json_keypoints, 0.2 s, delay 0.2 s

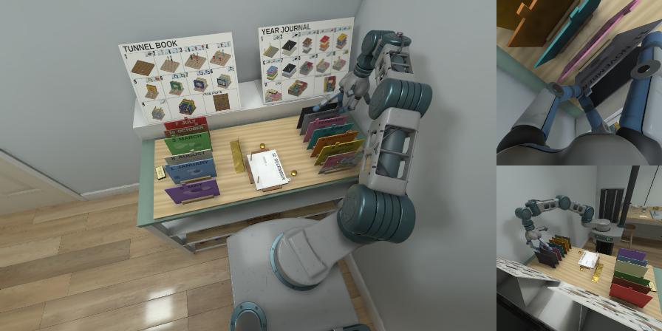R 585 -351 151, 0 5 -100, 100 5 0, 1, tips 0 -9 158, 122 0 140, 0 10 158, -123 0 139. Base. Head -10 58. Camera 8 150 742, 52 -9 -85, -17 -99 0
{"arm": {"points": [585.1, -356.9, 270.4, 574.8, -351.8, 150.5, 595.4, -350.8, 150.5], "thumb": [0.0, -9.4, 157.7], "index": [122.4, 0.0, 139.5], "middle": [0.0, 10.2, 157.7], "ring": [-123.3, 0.0, 138.8]}, "base": [0.0, 0.0, 0.000], "head": [-0.173, 1.013]}

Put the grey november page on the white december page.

{"arm": {"points": [583.8, -304.8, 309.8, 573.8, -307.6, 189.9, 593.8, -306.4, 189.8], "thumb": [0.0, -8.2, 157.0], "index": [120.8, 0.0, 141.1], "middle": [0.0, 8.4, 157.1], "ring": [-119.9, 0.0, 141.8]}}
